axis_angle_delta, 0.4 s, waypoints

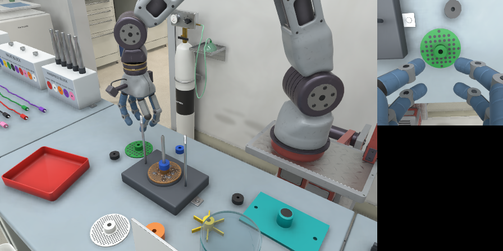R 636 -338 90, 0 -1 -100, 2 -100 1, 36, tips 19 -26 147, 18 26 146, -18 26 146, -18 -26 146. Base. Camera 1080 207 511, -65 -54 -53, -64 77 0

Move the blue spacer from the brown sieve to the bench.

position: 1.7 5.0 8.7; rotation: 0.68 0.73 -0.05 0.1; gripper: 3.5; thumb: 0.0 0.0 -0.1; index: 0.0 0.0 0.0; middle: 0.0 -0.1 0.0; ring: 0.0 0.0 0.0
base: 0.0 0.0 0.0
